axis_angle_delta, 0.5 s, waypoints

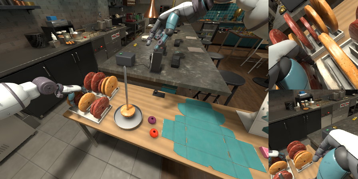R 666 -29 502, -24 52 -82, 90 43 0, 31, tips 21 22 153, 22 93 155, 9 54 93. L 678 481 76, 1 1 -100, -94 35 -1, 95, tips 22 -4 154, 30 -116 156, 5 -122 155. Base. Head 6 41. Camera 222 9 625, 75 8 -66, 10 -99 0

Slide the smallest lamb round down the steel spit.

right position: 0.0 0.0 0.0; gripper: 3.1; thumb: 0.1 0.1 0.0; index: 0.0 0.1 0.0; middle: 0.0 0.0 0.0
left position: 0.3 -0.5 10.3; rotation: -0.94 0.31 0.18 5.3; gripper: 8.0; thumb: -0.1 -1.1 0.0; index: -0.1 0.1 0.0; middle: 0.0 0.9 0.0
base: 0.0 0.0 0.0
head: 0.1 0.0
